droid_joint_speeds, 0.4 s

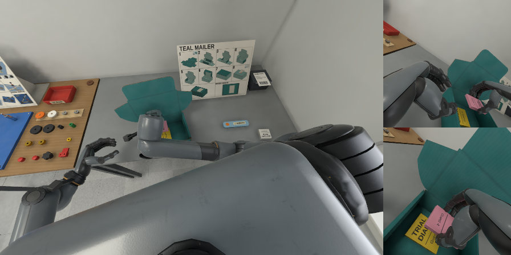R joints 15 11 -61 114 -17 -97 65, 427 42 921, 1 -1 -100, 100 -6 1, 50, tips 17 13 124, 27 80 124, 6 80 125, -15 79 121. L joints -41 36 10 130 109 -39 4, 375 225 955, 16 -94 -28, -99 -17 1, 36, tips 17 -21 123, 26 -73 125, 6 -73 125, -15 -73 121. Torso joints 723. Base. Head -20 63. Camera 109 -21 1457, 43 -16 -89, -34 -94 0

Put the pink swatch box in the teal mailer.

[-0.08, 0.05, -0.06, -0.19, -0.06, 0.25, 0.11, 0.63, 0.000, 0.000, 0.000, 0.000, 0.000, 0.000, 0.000, 0.000, 0.000, 0.000, 0.000, 0.000, 0.00, 0.00, 0.00, 0.00, 0.00, 0.00, 0.00, 0.63, 0.000, 0.000, 0.000, 0.000, 0.000, 0.000, 0.000, 0.000, 0.000, 0.000, 0.000, 0.000, 0.000, 0.000, 0.000, 0.000, 0.00, 0.00]
